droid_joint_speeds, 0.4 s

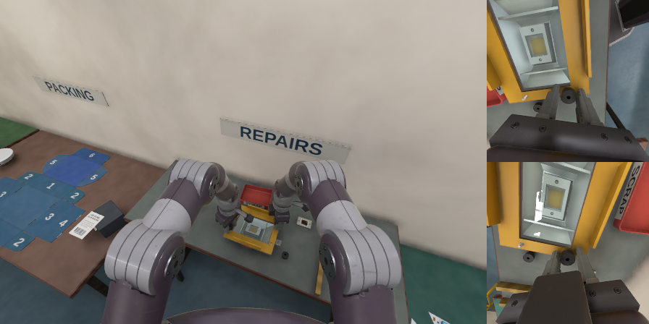R joints -8 46 33 71 1 29 -86, 502 -126 1048, 1 1 -100, 100 7 1, 33. L joints -16 45 33 74 -1 27 68, 481 70 1049, 1 0 -100, -78 63 0, 33. Torso joints 962. Base. Camera 27 2 1842, 72 2 -69, 3 -100 0

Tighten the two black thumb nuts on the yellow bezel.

[0.00, 0.01, -0.01, -0.01, -0.01, 0.03, -2.23, 0.65, 0.00, 0.00, 0.01, -0.01, 0.00, 0.00, 2.10, 0.65, 0.000, 0.000, 0.000, 0.000]
